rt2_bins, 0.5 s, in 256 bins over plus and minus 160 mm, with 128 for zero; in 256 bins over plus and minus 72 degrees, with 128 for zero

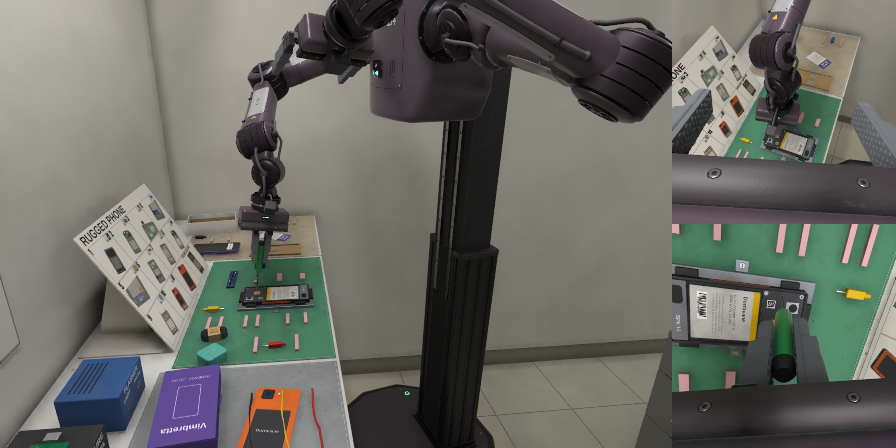R 434 -35 133, 17 5 -98, 98 3 17, 14. L 352 174 557, 15 -88 -45, -99 -11 -13, 110. Base. Camera 559 931 562, -30 -89 -34, -95 32 0

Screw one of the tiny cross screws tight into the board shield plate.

0 114 110 128 128 128 128 255 128 128 128 128 128 128 0 142 146 128
